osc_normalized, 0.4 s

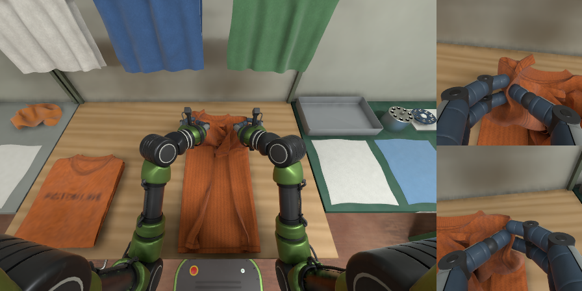R 571 -103 998, 86 0 -51, 0 -100 0, 0, tips 0 -7 142, 12 5 144, -12 7 144. L 575 83 998, 87 0 -50, 0 -100 0, 0, tips 0 7 142, 12 -8 145, -12 -8 144. Base. Head 0 55. Camera 105 0 1525, 57 0 -82, 0 -100 0

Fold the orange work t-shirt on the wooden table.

[-0.067, -0.060, 0.042, 0.005, -0.048, 0.003, 1.00, 0.000, 0.000, 0.000, 0.000, 0.000, 0.000, 0.000, 0.000, 0.000, -0.067, 0.003, 0.036, 0.004, -0.060, 0.003, 1.00, 0.000, 0.000, 0.000, 0.000, 0.000, 0.000, 0.000, 0.000, 0.000, 0.000, 0.000, 0.000, 0.000, 0.000]
